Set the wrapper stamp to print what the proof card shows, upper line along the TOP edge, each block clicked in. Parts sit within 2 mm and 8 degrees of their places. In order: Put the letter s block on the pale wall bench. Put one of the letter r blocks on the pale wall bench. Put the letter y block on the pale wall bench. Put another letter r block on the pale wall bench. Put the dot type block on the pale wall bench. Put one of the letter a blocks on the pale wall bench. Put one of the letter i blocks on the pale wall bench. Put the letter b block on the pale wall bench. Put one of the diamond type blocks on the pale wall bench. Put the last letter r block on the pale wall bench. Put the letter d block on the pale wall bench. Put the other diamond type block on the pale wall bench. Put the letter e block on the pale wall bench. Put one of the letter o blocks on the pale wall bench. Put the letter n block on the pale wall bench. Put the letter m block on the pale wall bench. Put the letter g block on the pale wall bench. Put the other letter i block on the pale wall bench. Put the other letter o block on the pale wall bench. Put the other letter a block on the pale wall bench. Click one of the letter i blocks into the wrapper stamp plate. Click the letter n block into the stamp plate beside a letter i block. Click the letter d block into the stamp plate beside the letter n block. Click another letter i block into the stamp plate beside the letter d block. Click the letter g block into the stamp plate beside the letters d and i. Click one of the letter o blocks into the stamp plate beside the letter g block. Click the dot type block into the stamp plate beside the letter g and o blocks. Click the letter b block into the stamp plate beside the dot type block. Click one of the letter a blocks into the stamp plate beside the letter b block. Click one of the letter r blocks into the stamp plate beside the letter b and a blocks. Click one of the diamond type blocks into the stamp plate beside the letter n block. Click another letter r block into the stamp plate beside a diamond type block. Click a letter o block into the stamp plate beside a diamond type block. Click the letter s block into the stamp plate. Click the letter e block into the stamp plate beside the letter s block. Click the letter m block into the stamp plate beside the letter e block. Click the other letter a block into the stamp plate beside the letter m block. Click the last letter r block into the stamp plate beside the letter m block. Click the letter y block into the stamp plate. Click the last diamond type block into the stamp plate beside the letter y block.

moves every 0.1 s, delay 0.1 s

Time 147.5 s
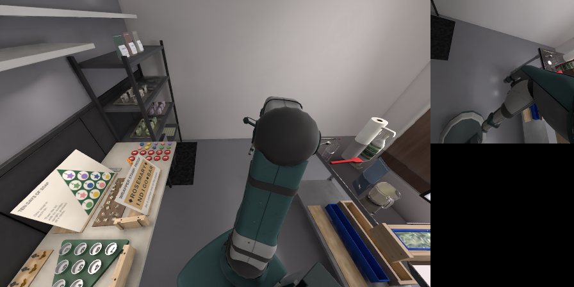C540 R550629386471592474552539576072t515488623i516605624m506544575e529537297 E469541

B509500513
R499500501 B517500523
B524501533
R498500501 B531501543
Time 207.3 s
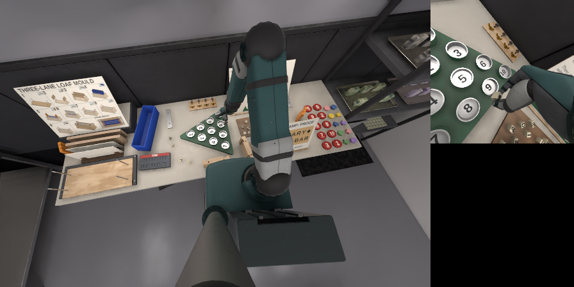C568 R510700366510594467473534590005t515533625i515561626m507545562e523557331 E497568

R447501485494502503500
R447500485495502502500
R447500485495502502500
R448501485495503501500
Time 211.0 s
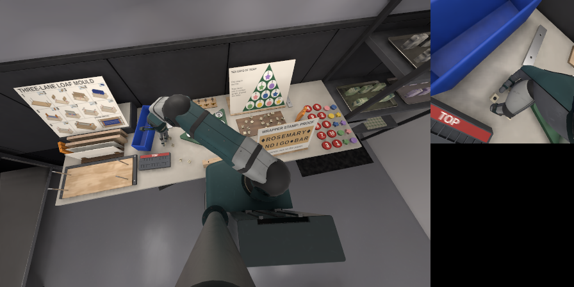C568 R418717339498581441498559581019t515522625i516568624m506544570e473593314 E497568

R500496501i499512502m500500502
R500485501m500500502
R506476502499503499500i499509501m500500502
R516470505499508498500i500497500
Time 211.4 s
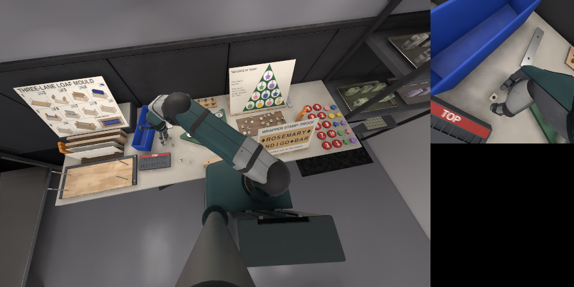C568 R419712339497581441500559581024t515522624i515580626m506543573e475588313 E497568

R529473508498514497500i500492500
R542480511496520495500
R550487513495523494500i500495499
R553491514495524493500
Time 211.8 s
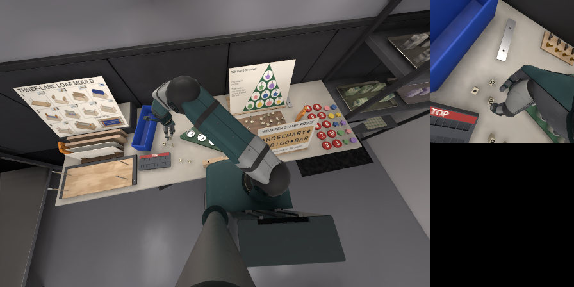C568 R438702345484578440529562573020t515522624i515572625m506544574e483575317 E497568

R554494514495525493500
R554496513496525493500
R555497512496525493500
R554498512496525493500
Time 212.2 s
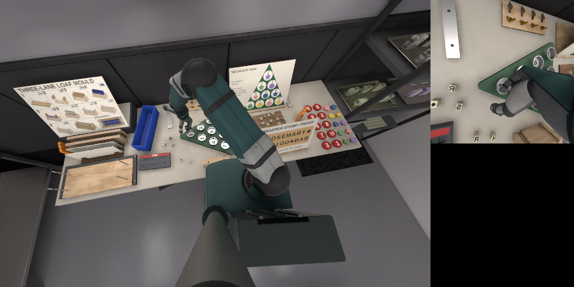C568 R458700350471577444556562555020t515522624i515571625m506544574e494569324 E497568

R554499512496525493500
R553499511496525493500
R553499510495526493500
R553499509495526493500
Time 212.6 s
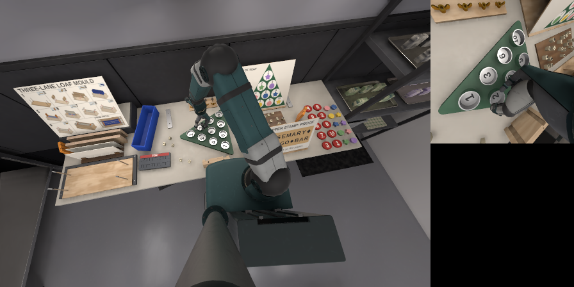C568 R482699356458577453578558525020t515522624i515572625m506544574e507566330 E497568

R552499509496526494500
R551499509496526494500
R551500509495526493500
R551500508495526494500
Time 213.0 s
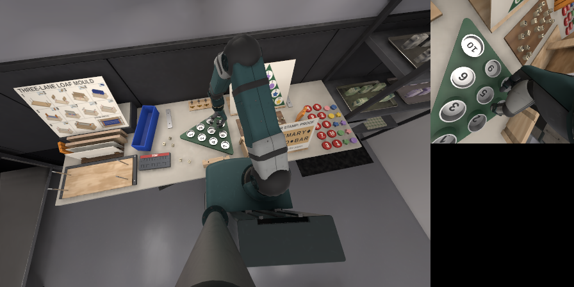C568 R508699362448579468586549484020t515522624i515572625m506544574e521565336 E497568

R550500508495526494500
R550500508495526494500
R550500508495526494500
R550500508495526494500
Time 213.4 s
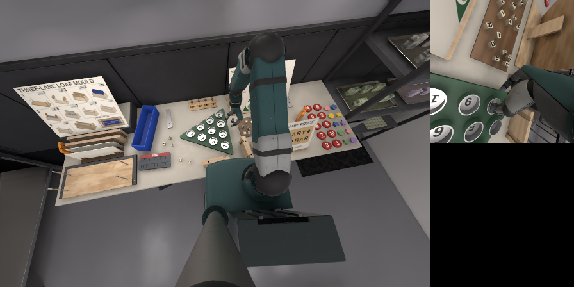C568 R531699367446582483576539448020t515522624i515572625m506544574e537567340 E497568

R550500507494525494500
R550500507494525494500
R550501507494525494500
R550501507494524494500
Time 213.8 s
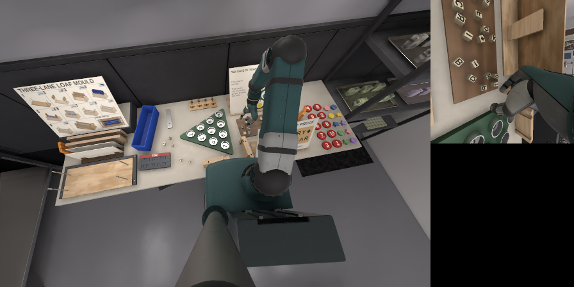C568 R552699370449586494557529423020t515522624i515572625m506544574e553571343 E497568

R550500507494524494500
R551500507494524494500
R551501507494523494500
R551502506493522494500
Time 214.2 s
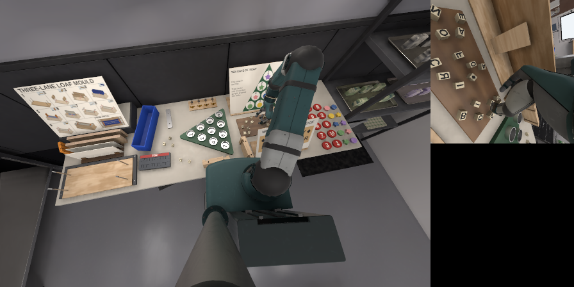C568 R578699374457590504524515404020t515522624i515572625m506544574e569578343 E497568

R550503505493522494500
R549504504493521494500
R545505503494519494500
R538506503495516494500
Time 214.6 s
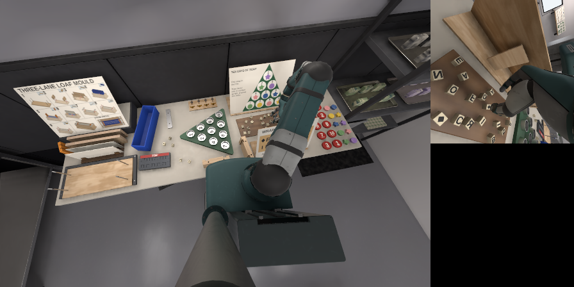C568 R598701375466594506497505400020t515522624i515572625m506544574e582590341 E497568

R530507502496513496500
R522508501497510497500
R515509501498507497500
R510510501498505498500
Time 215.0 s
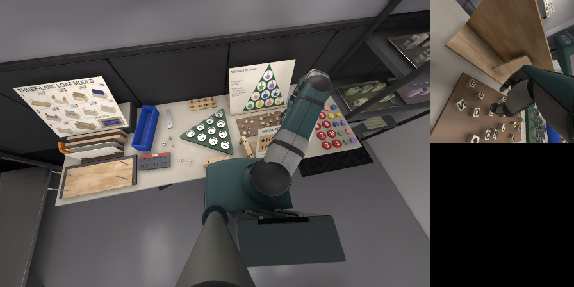C568 R609704376472596506482501402020t515522624i515572625m506544574e587601340 E497568

R507509500499503499500
R504508500
R501506500
hold
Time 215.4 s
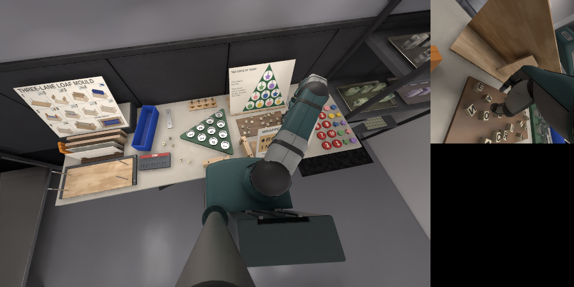C568 R611708376473596506479500402020t515522624i515572625m506544574e589606340 E497568

hold
hold
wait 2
R500507501t500504500i500496500
R500514501
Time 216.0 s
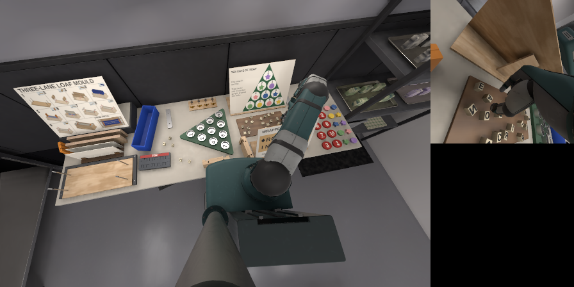C568 R611709376473596506479500402019t515523624i515571625m506544574e589607340 E497568

R500515500500499501500t500504500
R500512500t500501500
R500509500t500504499i500497499m500500499
R500507499t500502500i500498500m499500500
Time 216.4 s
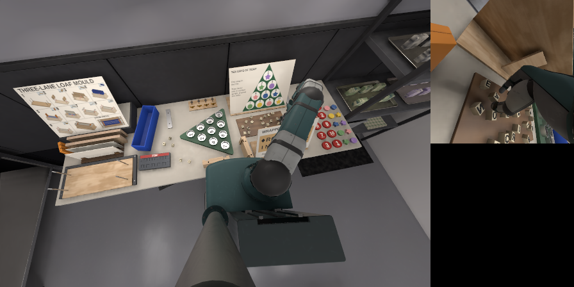C568 R611714376472596505480500402014t515527624i515568625m506544574e589613340 E497568

R500503500t500503500m499500500
Rt500505499i501496500m500500498
Rt500501500i500500501m500500501
Rt500504499i500496499m501500500
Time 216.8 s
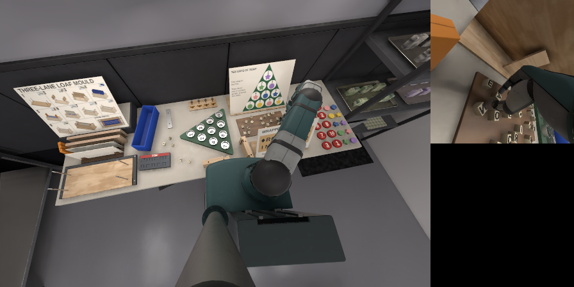C568 R611715376472596506480500402007t515531624i516564625m506543574e589613340 E497568

Rt499497501i499501501m500500502
Rt500497501
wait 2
Rt500506500i501492500
hold
Ri501492499
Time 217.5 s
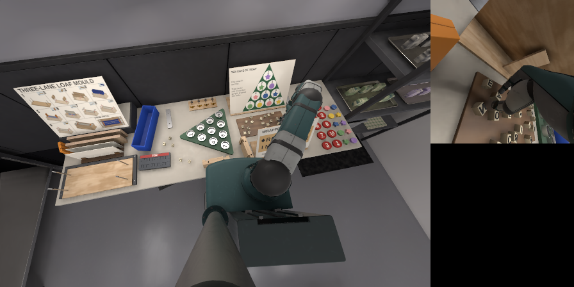C568 R611715376472596506480500402007t515531625i515563626m506543575e589613340 E497568

Rt500505499i501492499
Rt500503499i500494499m500500499
Rt501508497i501492497m500500497
Rt501512496i502488495
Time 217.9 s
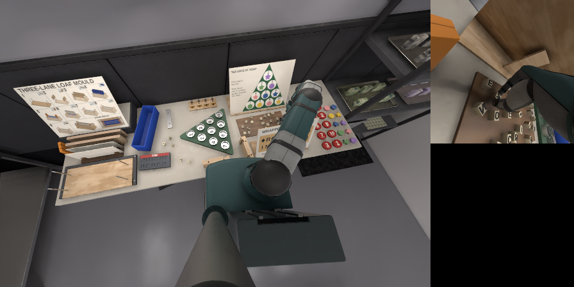C568 R611715376472596506480500402003t515533625i516558626m506544574e589613340 E497568

Ri502489496m500500497
R500498500m500500497
R500489500t501510497m500500497
R499479500t501511497m500500497
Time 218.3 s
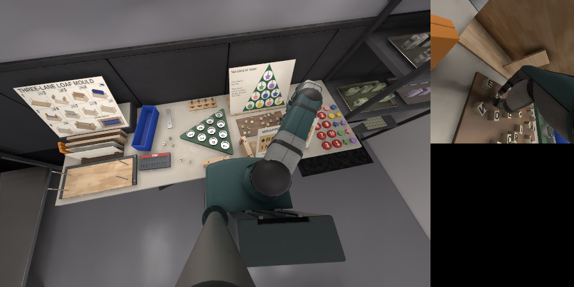C568 R611714376472596505480500402002t515534624i516558626m506544570e589611340 E497568

R490473499503495501500
R480473498507489503500m500500497
R470479496510484504500
R464486494511480505500
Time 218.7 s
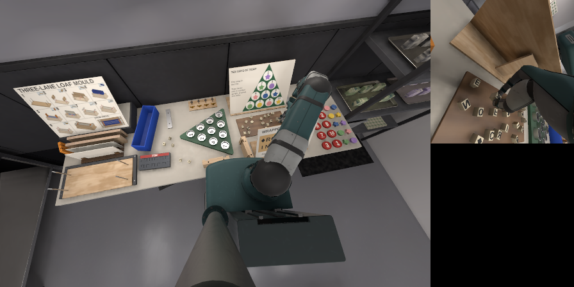C568 R603703375468594511494509401002t515534624i516558626m506544567e584592340 E497568

R461491493512478506500m500500497
R461494492512477506500
R462496492512476506500
R463498492512476505500m500501498
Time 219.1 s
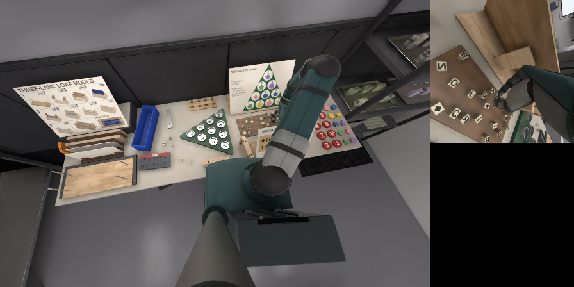C568 R585700372455588514527528408002t515534624i516558626m506544564e575576339 E497568

R464498491511476505500
R465498491510476505500
R466499491510475504500
R467500491511475504500
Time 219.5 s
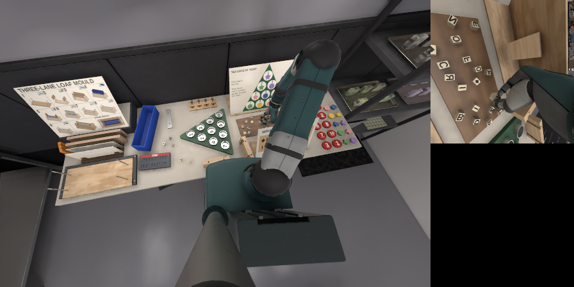C568 R571699369446583510552543426003t515534624i516558626m506545563e565566337 E497568

R467500491510475504500
R468500491509475503500
R468500491509475503500
R469500491509475503500
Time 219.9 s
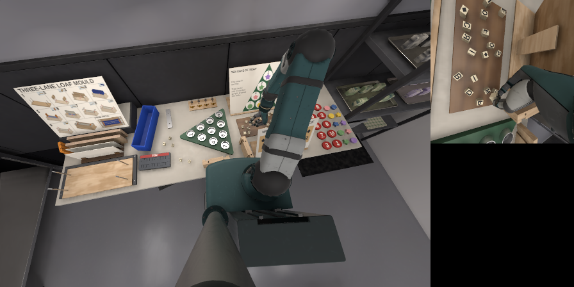C568 R555699364439579500572555458003t515534624i516558626m506545563e556561335 E497568

R469500490509474503500
R470500491508474502500
R470500491508474502500
R471500491508474502500
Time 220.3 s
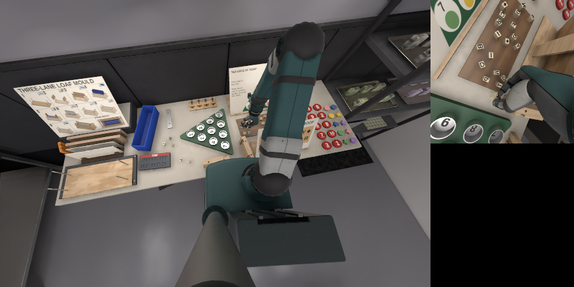C568 R539699359440578484579561501003t515534624i516558626m506545563e547557334 E497568

R471500491508475501500
R471501491508475501500
R471501490508474501500
R470500490507474501500
